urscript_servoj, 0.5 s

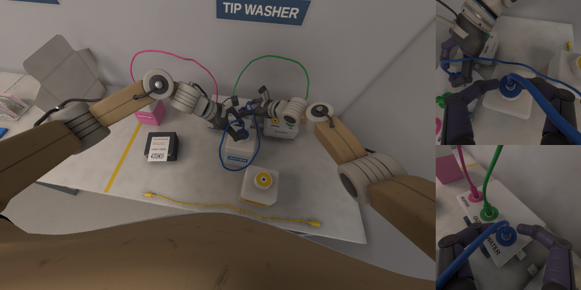R joints 40 8 -30 52 -37 -18 110, 594 -61 944, 57 60 -56, 73 -69 0, 28, tips 0 -25 130, 0 20 131. L joints 54 15 -61 82 -55 -13 141, 431 -49 1007, 14 -73 -67, -98 -19 0, 25, tips 0 21 130, 0 -20 131. Torso joints 633. Base. Head 6 60. Camera 84 6 1485, 49 5 -87, 10 -100 0
servoj([0.7005, 0.1372, -0.5307, 0.9151, -0.6379, -0.3090, 1.9249]) # right
rq_move(198) # right
set_thumb([0.000, -0.025, 0.130]) # right
set_index([0.000, 0.020, 0.131]) # right
servoj([0.9391, 0.2582, -1.0627, 1.4243, -0.9682, -0.2265, 2.4626]) # left
rq_move(205) # left
set_thumb([0.000, 0.021, 0.130]) # left
set_index([0.000, -0.020, 0.131]) # left
set_torso([0.633])
set_base([0.000, 0.000, 0.0000])
set_head([0.0992, 1.0491])

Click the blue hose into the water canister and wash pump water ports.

servoj([0.6119, 0.2322, -0.4805, 1.1049, -0.7070, -0.3523, 1.9828]) # right
rq_move(199) # right
set_thumb([0.000, -0.022, 0.130]) # right
set_index([0.000, 0.022, 0.131]) # right
servoj([0.9369, 0.3540, -1.0224, 1.4775, -1.0122, -0.1750, 2.4591]) # left
rq_move(200) # left
set_thumb([0.000, 0.022, 0.130]) # left
set_index([0.000, -0.022, 0.131]) # left
set_base([0.000, 0.000, -0.0001])
set_head([0.0994, 1.0472])
